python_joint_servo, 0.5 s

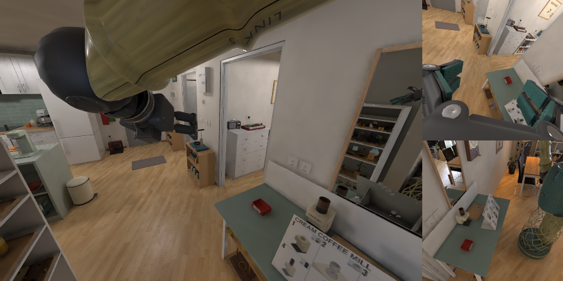R joints 155 1 93 112 95 71 92, 381 339 1554, 76 33 -56, 46 -88 10, 112. Torso joints 776. Base. Head 33 20. Camera 128 51 1666, 79 51 -34, 55 -84 0
arm.servo_j([2.712, 0.026, 1.625, 1.963, 1.650, 1.232, 1.600])
arm.gripper.move(0.112)
torso.move(0.776)
base.move(0.000, 0.000, 0.000)
head.move(0.577, 0.348)

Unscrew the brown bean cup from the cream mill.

arm.servo_j([2.705, 0.030, 1.619, 1.962, 1.645, 1.228, 1.594])
base.move(0.038, 0.000, 0.013)
